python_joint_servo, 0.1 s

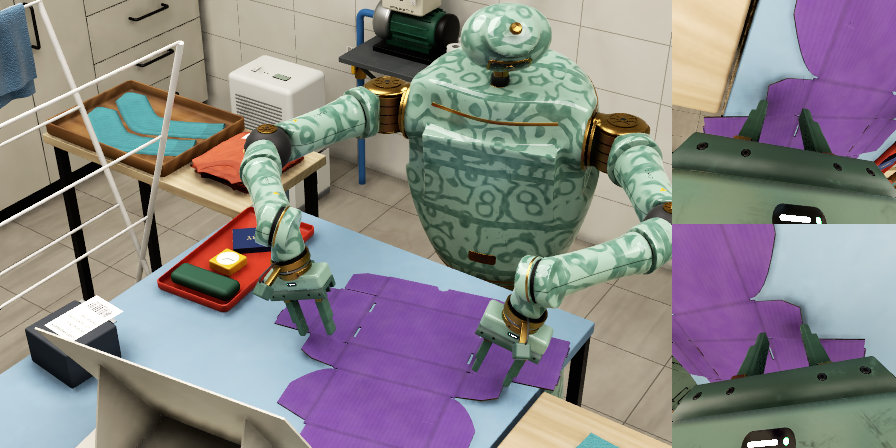R joints 104 31 -91 67 -104 98 4, 624 -169 43, -1 30 -95, 3 -95 -30, 45. L joints 102 31 -88 70 -107 97 11, 620 154 43, 1 -31 -95, 2 -95 31, 45. Torso joints 246. Base. Camera 1925 470 1186, -77 -35 -54, -40 92 -2
right.servo_j([1.821, 0.542, -1.588, 1.174, -1.807, 1.702, 0.071])
right.gripper.move(0.045)
left.servo_j([1.787, 0.542, -1.528, 1.229, -1.861, 1.693, 0.184])
left.gripper.move(0.045)
torso.move(0.246)
base.move(0.000, 0.000, 0.000)

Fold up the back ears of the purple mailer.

right.servo_j([1.739, 0.589, -1.527, 1.164, -1.741, 1.634, 0.022])
left.servo_j([1.701, 0.598, -1.464, 1.243, -1.805, 1.608, 0.155])
